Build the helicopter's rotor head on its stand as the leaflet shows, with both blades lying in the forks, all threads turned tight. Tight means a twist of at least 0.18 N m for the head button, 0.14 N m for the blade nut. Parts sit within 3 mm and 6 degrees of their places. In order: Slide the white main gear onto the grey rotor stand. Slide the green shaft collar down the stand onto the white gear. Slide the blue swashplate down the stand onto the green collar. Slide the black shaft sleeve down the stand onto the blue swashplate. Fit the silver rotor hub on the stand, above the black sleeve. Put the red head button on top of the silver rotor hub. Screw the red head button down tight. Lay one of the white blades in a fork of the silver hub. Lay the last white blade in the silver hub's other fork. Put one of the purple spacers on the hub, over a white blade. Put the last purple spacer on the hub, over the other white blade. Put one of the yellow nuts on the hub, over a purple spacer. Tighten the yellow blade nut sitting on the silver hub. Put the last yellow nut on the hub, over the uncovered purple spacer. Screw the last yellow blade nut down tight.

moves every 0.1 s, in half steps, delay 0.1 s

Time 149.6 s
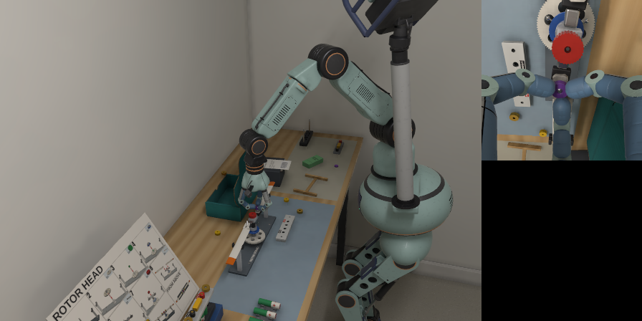C529 R500729580500600500432500573012t500484632i511507632m488507632e562613607

R500508500
hold
Ri497498498m503495498
hold
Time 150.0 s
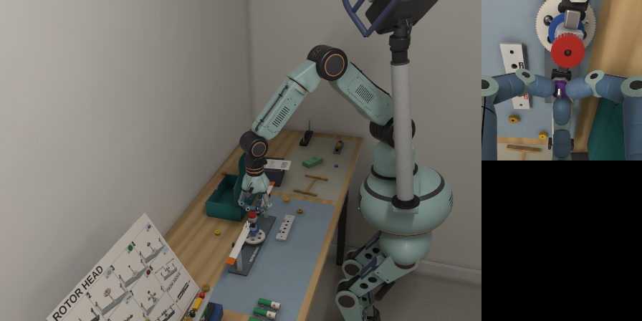C529 R500731580500600500432500573012t500484632i511507632m488507632e562613607

hold
Rt500502499i498499499m502499499
R500498500t500499500i499500500m501501500
R500492500t500497500i502501500m499502500
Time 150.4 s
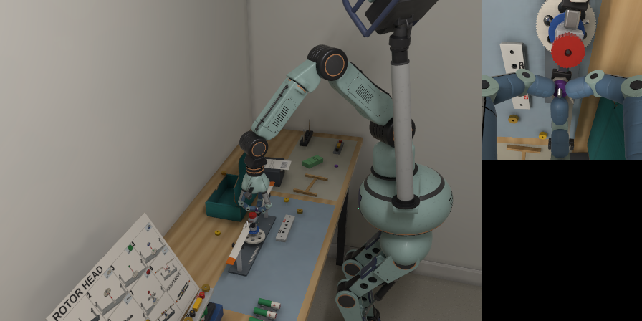C529 R500731580500600500432500573012t500484632i511507632m487505632e562613607

R500482500t500495500i504502500m497503500
R503468503500502500500i506503500m495504500
R505458510500504500500t500496500i506504500m494504500
R515458533501508498500i505503500
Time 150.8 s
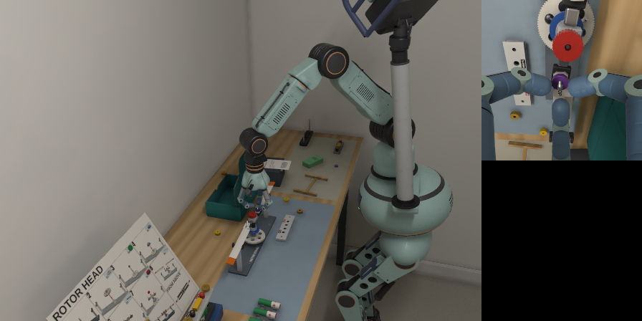C529 R501727580500600500432500573020t500480632i515508632m485508632e564611608

R526466556501514498500t500498501i503502501
R538478582500520500500
R546492600500524500500m499501500
R553504611502530501500
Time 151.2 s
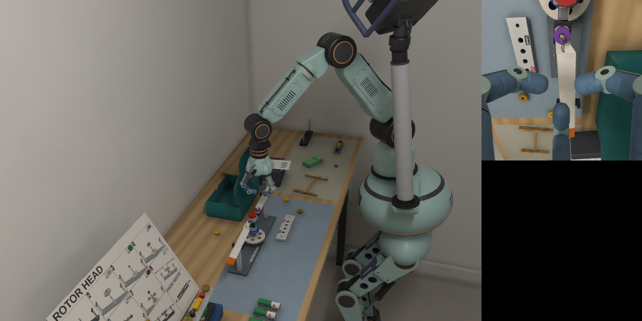C529 R506719592500600500440500580029t500477633i519511632m481510632e571605615

R555510616503536499500
R558514615501538498500
R560518616501542498500
R563520613503544499500
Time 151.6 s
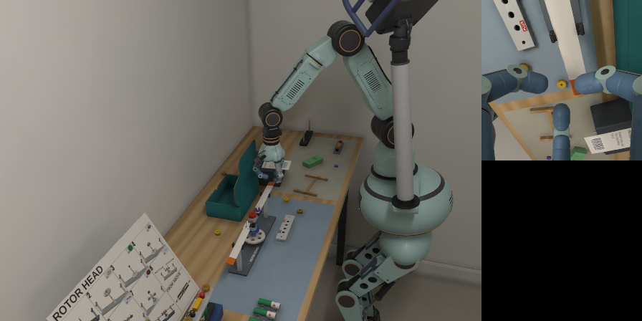C529 R518721617500600499462501593029t500477633i519511633m480511632e580599625

R566520610503546499500
R572520605503548499500
R575520602502552501500
R582520601502556501500
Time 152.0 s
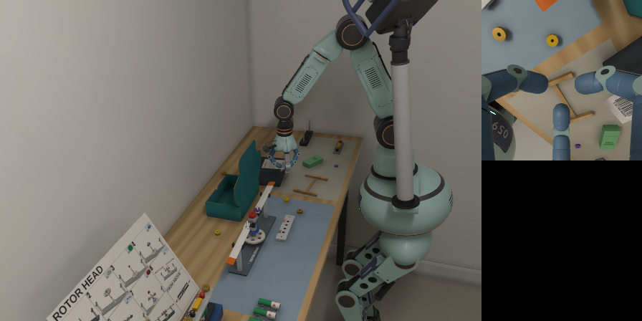C529 R532726641500600499496501600029t500477633i519511633m480511632e586596633

R584520595503556499500
R588520592503560499500
R593518590503564499500
R596518582503564499500
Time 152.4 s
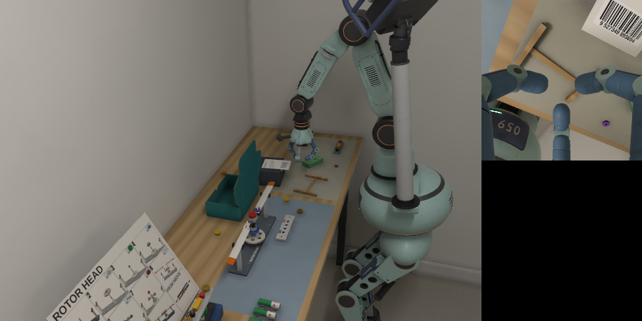C529 R550730662499600499538501592029t500477633i519511633m480511632e592595639

R596520580503566497500
R595522578501568496500
R596526576501570498500
R587530570503564499500
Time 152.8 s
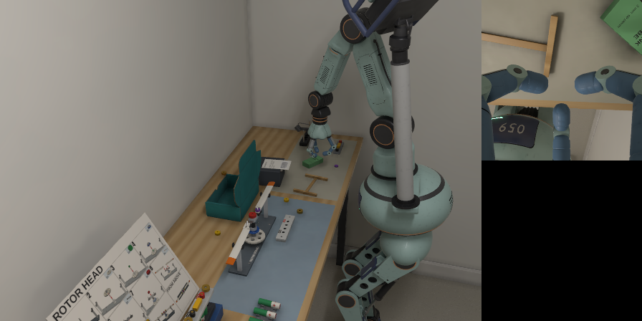C529 R571734680500600499578501563029t500477633i519511633m480511632e595595647

R577532563503556499500
R559532547501546498500
R544532536501538496500
R526530522503526497500
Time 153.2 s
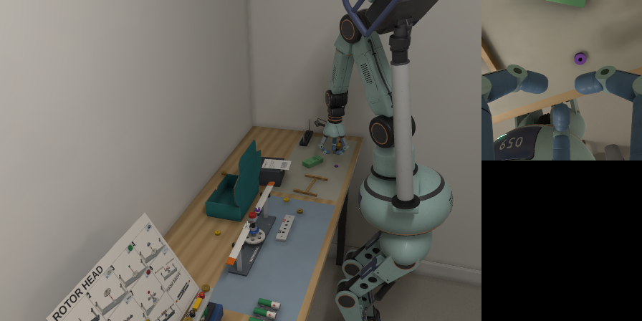C529 R588741693499600499597501524029t500477633i519511633m480511632e597599659

R511522510503514499500
R504512501500506500500
hold
hold
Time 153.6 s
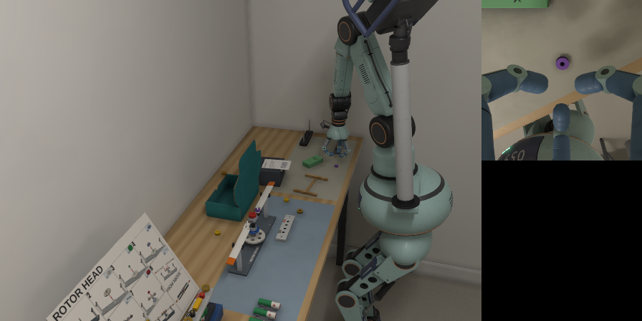C529 R592745696500600500599500511029t500477633i519511633m480511632e596602665

hold
R499510502
R499522504
R497538503
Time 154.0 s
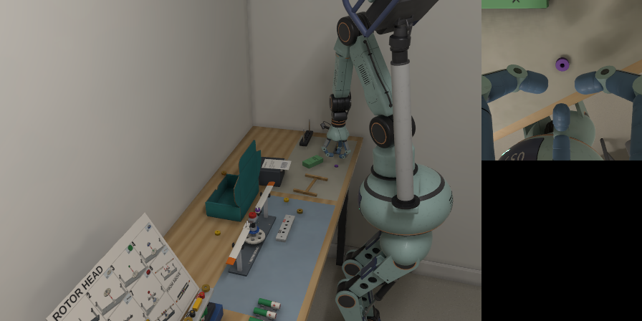C529 R591747697500600500599500511029t500477633i519511633m480511632e596603666

R497548503
R499546502
R502538501t500501500
R503526499501500498500t500503499i497498499m503499499
